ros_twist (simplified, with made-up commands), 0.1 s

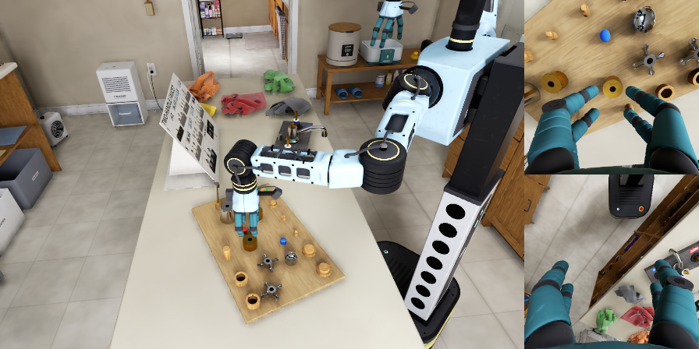R 363 -192 369, 0 0 -100, 0 100 0, 112, tips 19 -66 131, 19 66 131, -19 66 131, -19 -66 131. L 250 647 94, 0 -1 -100, -66 75 -1, 35, tips 18 26 131, 19 -25 131, -19 -26 131, -19 26 131. Base. Camera -259 1073 767, 58 -55 -61, -71 -70 -4

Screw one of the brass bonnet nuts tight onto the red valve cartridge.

right_twist: {linear: {x: -0.002, y: -0.003, z: 0.000}, angular: {x: 0.00, y: 0.00, z: 0.00}}
right_gripper: {position: 0.112}
right_thumb: {thumb_x: 0.000, thumb_y: 0.000, thumb_z: 0.000}
right_index: {index_x: 0.000, index_y: 0.000, index_z: 0.000}
right_middle: {middle_x: 0.000, middle_y: 0.000, middle_z: 0.000}
right_ring: {ring_x: 0.000, ring_y: 0.000, ring_z: 0.000}
left_twist: {linear: {x: 0.000, y: 0.002, z: -0.022}, angular: {x: 0.00, y: 0.00, z: 0.00}}
left_gripper: {position: 0.036}
left_thumb: {thumb_x: 0.000, thumb_y: 0.000, thumb_z: 0.000}
left_index: {index_x: 0.000, index_y: 0.000, index_z: 0.000}
left_middle: {middle_x: 0.000, middle_y: 0.000, middle_z: 0.000}
left_ring: {ring_x: 0.000, ring_y: 0.000, ring_z: 0.000}
cmd_vel: {linear: {x: 0.000, y: 0.000}, angular: {z: 0.00}}
